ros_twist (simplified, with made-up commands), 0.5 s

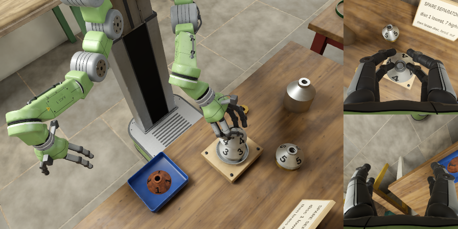R 299 -556 158, 0 0 -100, 59 81 0, 126, tips 18 -74 147, 18 74 147, -18 74 147, -18 -74 147. L 617 -92 186, 59 25 -77, 39 -92 0, 21, tips 19 20 145, 18 -17 145, -18 -22 146, -18 21 146. Base. Camera 889 -471 943, -50 29 -81, 66 74 -14

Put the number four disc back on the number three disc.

right_twist: {linear: {x: 0.000, y: 0.000, z: 0.000}, angular: {x: 0.00, y: 0.00, z: 0.00}}
right_gripper: {position: 0.126}
right_thumb: {thumb_x: 0.000, thumb_y: 0.000, thumb_z: 0.000}
right_index: {index_x: 0.000, index_y: 0.000, index_z: 0.000}
right_middle: {middle_x: 0.000, middle_y: 0.000, middle_z: 0.000}
right_ring: {ring_x: 0.000, ring_y: 0.000, ring_z: 0.000}
left_twist: {linear: {x: 0.000, y: 0.000, z: -0.121}, angular: {x: 0.00, y: 0.00, z: 0.00}}
left_gripper: {position: 0.021}
left_thumb: {thumb_x: 0.000, thumb_y: 0.000, thumb_z: 0.000}
left_index: {index_x: 0.000, index_y: 0.000, index_z: 0.000}
left_middle: {middle_x: 0.000, middle_y: 0.000, middle_z: 0.000}
left_ring: {ring_x: 0.000, ring_y: 0.000, ring_z: 0.000}
cmd_vel: {linear: {x: 0.000, y: 0.000}, angular: {z: 0.000}}
